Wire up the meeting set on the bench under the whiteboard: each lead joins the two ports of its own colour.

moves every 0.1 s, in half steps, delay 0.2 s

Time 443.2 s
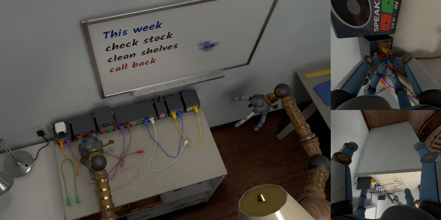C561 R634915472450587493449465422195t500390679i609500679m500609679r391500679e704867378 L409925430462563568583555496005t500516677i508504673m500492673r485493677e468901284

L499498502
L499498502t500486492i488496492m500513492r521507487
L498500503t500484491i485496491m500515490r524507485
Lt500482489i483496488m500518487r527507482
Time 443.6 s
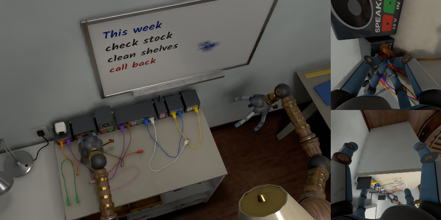C561 R634915472450587493449465422195t500390679i609500679m500609679r391500679e704867378 L409925431462563568583555496005t500516677i507504673m500492673r486493677e468900285

Lt500481488i481496487m500519486r528507481
L499500502
hold
hold
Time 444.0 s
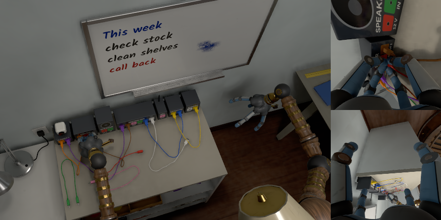C561 R634915472450587493449465422195t500390679i609500679m500609679r391500679e704867378 L409925431462563568583555496005t500516677i507504673m500492673r486493677e467900285

L499500504t500480487i480496485m500521485r530507479
L498502506
L498502506m500522484
L497502508
L496504509
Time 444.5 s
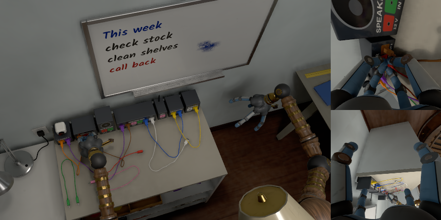C561 R634915472450587493449465422195t500390679i609500679m500609679r391500679e704867378 L409925431462563568583555496004t500516677i507504673m500492673r486493677e467900286

L496504509
L498504510
L498506510
L496506509
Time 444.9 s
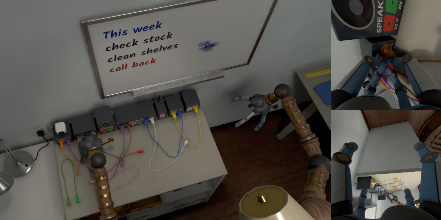C561 R634915472450587493449465422195t500390679i609500679m500609679r391500679e704867379 L409925432462563567583555496004t500516677i507504672m500492673r486493677e467899287

hold
hold
L498506510t500478486i478496484m500523483r532507477
Lt500477485i477496482m500525481r533507475
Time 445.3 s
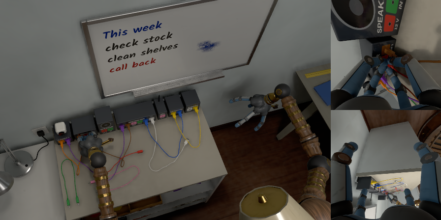C561 R634915472450587493449465422195t500390679i609500679m500609679r391500679e704867379 L409925432462563567583555496004t500516677i506504672m500492673r486493677e467899287

L498508510i476496482r534507475
hold
L496508512
hold
hold
